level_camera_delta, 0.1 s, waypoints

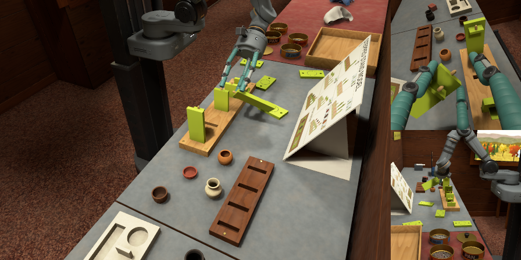R 92 522 813, -41 53 -74, -89 -42 19, 65. Base. Camera 684, -4 65 76, 100 7 0

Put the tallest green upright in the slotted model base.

R469477501499477558494 B500500500
